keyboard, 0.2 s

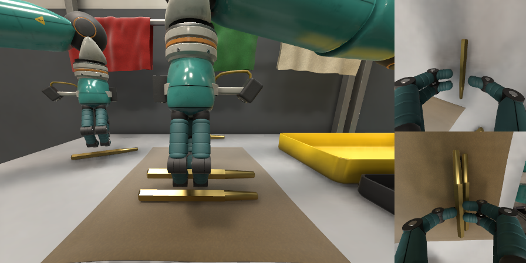R -8 104 179, -1 100 -1, 0 -1 -100, 8, tips 0 -14 130, 12 12 130, -12 11 131. L -226 103 322, 0 100 0, -41 0 91, 25, tips 0 22 130, 12 -20 130, -12 -20 131. Base. Head 0 13. Camera 134, 0 22 98, 100 0 0

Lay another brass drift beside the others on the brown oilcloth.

R> f6 w1 x8 L> a2 f10 w3
